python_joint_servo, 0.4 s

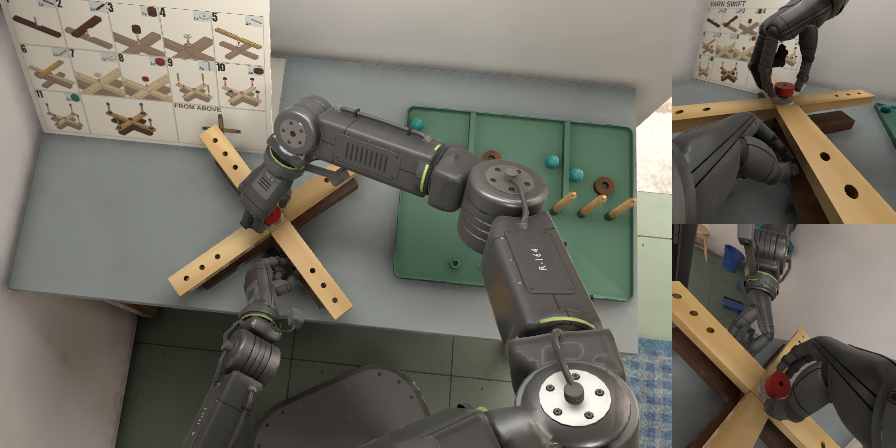R joints 50 23 -71 66 95 -68 -82, 486 -51 101, -2 2 -100, -35 94 3, 35, tips 13 15 104, 20 63 105, 4 62 105, -9 34 55, -18 32 50. L joints -1 14 -47 92 -19 -29 92, 402 -49 37, 14 -68 -72, -98 -20 0, 0, tips 13 -30 105, 14 -44 104, 5 -37 63, -8 -34 56, -18 -33 50. Torso joints 855. Base. Camera 186 -37 1130, 23 -10 -97, -40 -92 0
right.servo_j([0.880, 0.401, -1.232, 1.151, 1.662, -1.183, -1.430])
right.gripper.move(0.035)
right.move_thumb(0.013, 0.015, 0.104)
right.move_index(0.020, 0.063, 0.105)
right.move_middle(0.004, 0.062, 0.105)
right.move_ring(-0.009, 0.034, 0.055)
right.move_little(-0.018, 0.032, 0.050)
left.servo_j([-0.024, 0.247, -0.828, 1.605, -0.332, -0.512, 1.605])
left.gripper.move(0.000)
left.move_thumb(0.013, -0.030, 0.105)
left.move_index(0.014, -0.044, 0.104)
left.move_middle(0.005, -0.037, 0.063)
left.move_ring(-0.008, -0.034, 0.056)
left.move_little(-0.018, -0.033, 0.050)
torso.move(0.855)
base.move(0.000, 0.000, 0.000)

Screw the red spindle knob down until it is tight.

right.servo_j([0.880, 0.399, -1.231, 1.145, 1.665, -1.185, -1.431])
right.gripper.move(0.036)
right.move_thumb(0.013, 0.014, 0.104)
right.move_middle(0.005, 0.063, 0.105)
left.servo_j([-0.021, 0.223, -0.822, 1.561, -0.349, -0.490, 1.608])
left.gripper.move(0.001)
left.move_thumb(0.012, -0.029, 0.104)
left.move_index(0.013, -0.049, 0.105)
left.move_middle(0.005, -0.036, 0.063)
left.move_little(-0.018, -0.033, 0.051)
